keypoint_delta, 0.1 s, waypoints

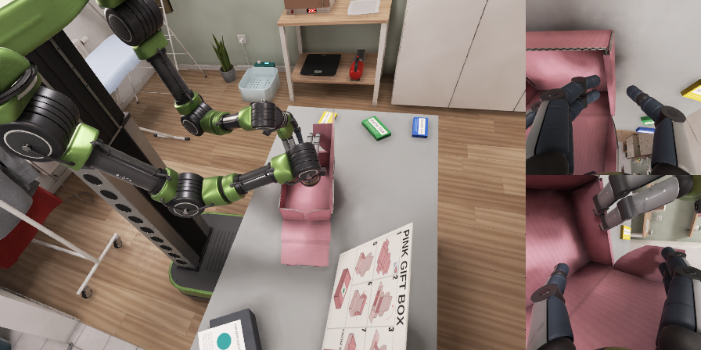R 21 772 654, 17 51 85, 10 -86 50, 126, tips 0 -75 145, 12 74 147, -12 73 147. L -25 801 729, 32 94 -10, 25 2 97, 37, tips 0 28 145, 12 -26 147, -12 -27 147. Base. Camera 1769, -15 78 61, 98 19 0

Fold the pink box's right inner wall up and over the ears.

R497495484501496503500504498t500504500i500496500m500496500 L512479502500500504497499495t500503500i500497500m500497500 B500500500
